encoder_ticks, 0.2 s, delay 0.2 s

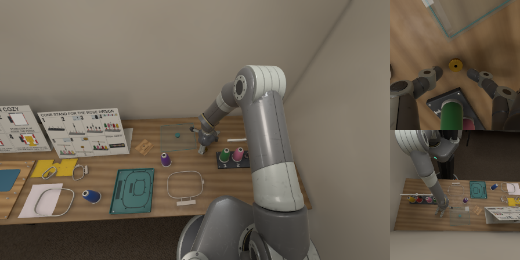R joints -30 59 12 102 -33 26 57, 460 336 52, 0 0 -100, 100 -3 0, 43, tips 0 -34 176, 30 125 157, 0 32 178, -30 125 157. Torso joints 906. Base. Head 26 57. Camera 3 187 981, 49 24 -84, 44 -90 0
1701,2717,2179,3204,1671,2344,2692,43,0,-34,176,30,125,157,0,32,178,-30,125,157,906,0,0,2048,2342,2700

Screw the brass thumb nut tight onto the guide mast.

1696,2728,2173,3199,1672,2333,2699,41,0,-32,176,30,125,157,0,30,178,-30,125,157,906,0,0,2048,2341,2700
